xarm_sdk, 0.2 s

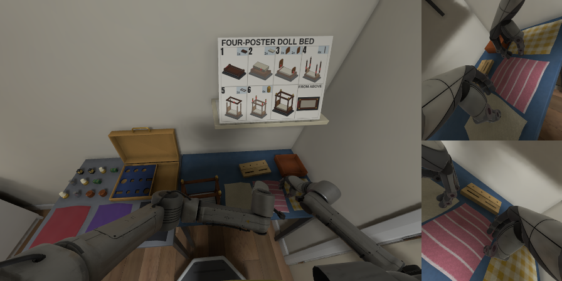R 455 -426 48, -1 7 -100, 100 8 0, 28, tips 15 29 134, 25 73 135, 7 73 135, -11 44 71. L 428 -265 65, 8 7 -99, -86 52 -3, 45, tips 13 -19 134, 26 -81 136, 7 -80 135, -11 -44 71. Base. Head -4 45. Camera 135 -10 785, 70 -5 -71, -7 -100 0
right.set_servo_cartesian([454.5, -425.5, 48.2, -180.0, -4.0, 94.8])
right.set_gripper_position(228)
right.move_thumb(15.0, 28.9, 134.4)
right.move_index(25.3, 73.0, 135.4)
right.move_middle(7.0, 72.9, 135.5)
right.move_ring(-10.8, 43.5, 71.1)
left.set_servo_cartesian([427.6, -264.5, 65.0, -178.4, 5.7, -120.9])
left.set_gripper_position(368)
left.move_thumb(13.4, -19.3, 134.0)
left.move_index(25.6, -80.9, 135.6)
left.move_middle(7.0, -80.1, 135.4)
left.move_ring(-10.6, -43.6, 71.5)
base.move(0.0, 0.0, 0.0)
head.move(-3.9, 45.0)

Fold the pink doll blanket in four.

right.set_servo_cartesian([454.5, -425.3, 48.3, -180.0, -4.0, 94.9])
right.set_gripper_position(231)
right.move_thumb(14.5, 29.0, 134.4)
right.move_ring(-10.9, 43.7, 70.4)
left.set_servo_cartesian([439.3, -271.5, 62.9, -178.8, 1.2, -112.8])
left.set_gripper_position(298)
left.move_thumb(14.4, -23.3, 134.0)
left.move_index(25.6, -74.9, 135.6)
left.move_middle(7.0, -75.1, 135.4)
left.move_ring(-10.6, -43.7, 71.8)
base.move(-0.1, 0.0, 0.0)
